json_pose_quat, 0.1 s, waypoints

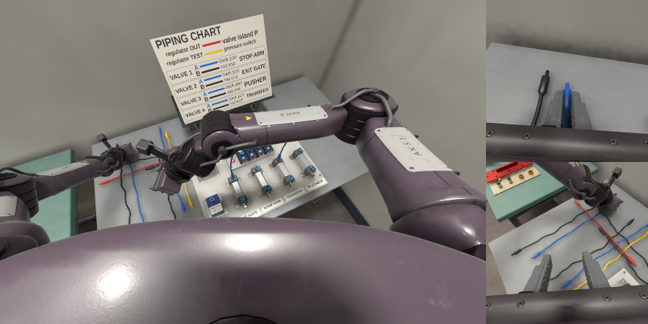R 311 248 1100, 7 72 -70, 100 -10 0, 43. L 582 583 836, 68 36 -64, 48 -88 1, 11. Base. Head 0 62. Camera 119 3 1564, 47 0 -88, 0 -100 0
{"right": {"position": [0.311, 0.248, 1.100], "rotation": [0.262, -0.681, -0.620, -0.290], "gripper": 0.043}, "left": {"position": [0.582, 0.583, 0.836], "rotation": [0.102, -0.877, -0.225, -0.411], "gripper": 0.011}, "base": [0.000, 0.000, 0.000], "head": [0.001, 1.081]}

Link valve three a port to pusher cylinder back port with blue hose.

{"right": {"position": [0.311, 0.249, 1.100], "rotation": [0.262, -0.682, -0.618, -0.290]}, "left": {"position": [0.570, 0.574, 0.877], "rotation": [0.054, -0.879, -0.290, -0.375], "gripper": 0.000}, "head": [-0.016, 1.080]}
